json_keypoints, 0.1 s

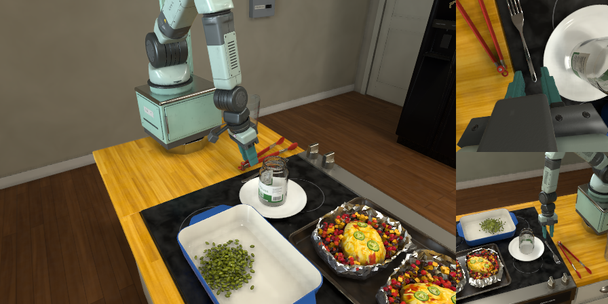R 371 28 84, 8 28 -96, 99 -16 3, 30. Camera 990 -536 611, -68 52 -52, 62 78 -2
{"arm": {"points": [361.6, -4.8, 198.6, 346.1, 32.3, 82.9, 395.1, 24.3, 84.4]}}

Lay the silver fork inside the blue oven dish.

{"arm": {"points": [365.8, 37.2, 193.5, 344.8, 57.0, 74.4, 394.1, 51.2, 75.1]}}
